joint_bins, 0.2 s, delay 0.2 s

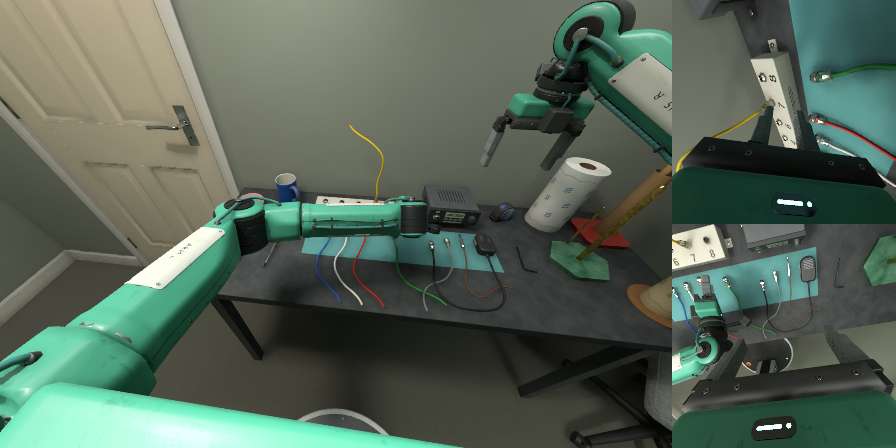R joints 96 46 -69 88 -87 115 -136, 621 -308 349, 0 0 -100, 0 -100 0, 110. L joints 74 2 -90 80 25 -86 -30, 711 -89 93, 75 12 -64, -63 42 -66, 30. Torso joints 562. Camera 138 8 597, 71 9 -70, 12 -99 0

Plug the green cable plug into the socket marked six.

129 128 128 127 128 129 128 255 138 120 106 127 131 127 89 69 126
